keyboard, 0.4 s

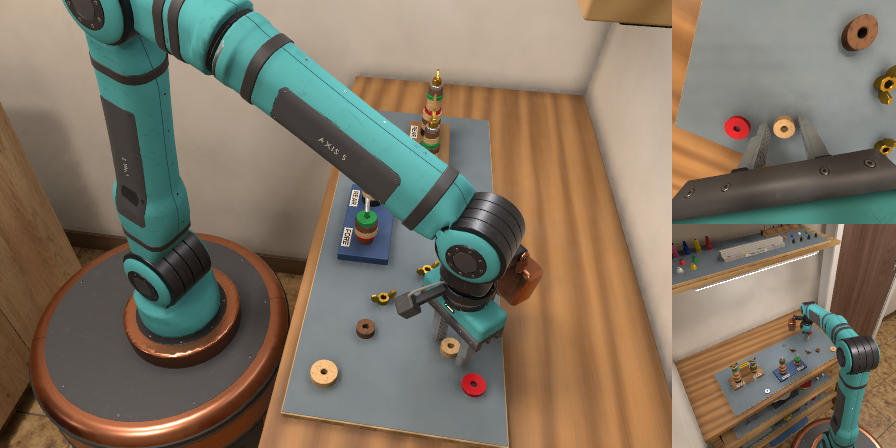R 168 686 441, 0 100 0, -55 0 84, 40. Camera 712, 0 71 71, 100 0 0

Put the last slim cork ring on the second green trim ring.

> x21
